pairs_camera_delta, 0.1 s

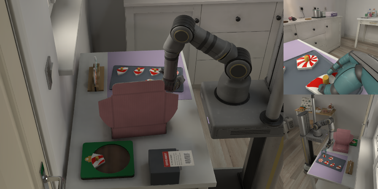R 157 -63 1921, -30 13 94, 90 -27 33, 14, tips 13 20 105, 13 58 105, 6 36 62. Base. Camera 1200, -1 -77 -64

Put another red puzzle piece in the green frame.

position x=+0 y=+0 z=+0 rotation rx=+0.0 ry=-0.1 rz=+0.0 grip=-5 thumb thumb_x=-1 thumb_y=+4 thumb_z=+0 index index_x=+0 index_y=-4 index_z=+0 middle middle_x=+0 middle_y=+0 middle_z=+0 | base forward=+0 left=+0 turn_left=+0.0
